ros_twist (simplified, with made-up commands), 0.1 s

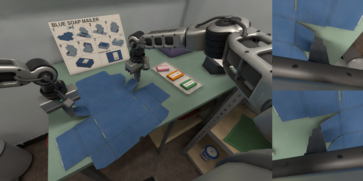R 557 -195 53, 1 -1 -100, -32 95 -1, 0. L 449 132 52, 0 0 -100, -32 95 0, 0. Base. Head -20 46. Camera 115 -27 451, 66 -24 -72, -34 -94 0

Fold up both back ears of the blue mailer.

right_twist: {linear: {x: -0.028, y: 0.078, z: 0.035}, angular: {x: 0.33, y: 0.09, z: -0.04}}
right_gripper: {position: 0.000}
left_twist: {linear: {x: 0.028, y: -0.080, z: 0.035}, angular: {x: -0.25, y: -0.12, z: 0.00}}
left_gripper: {position: 0.000}
cmd_vel: {linear: {x: 0.000, y: 0.000}, angular: {z: 0.00}}
head: {pan: 0.00, tilt: 0.00}
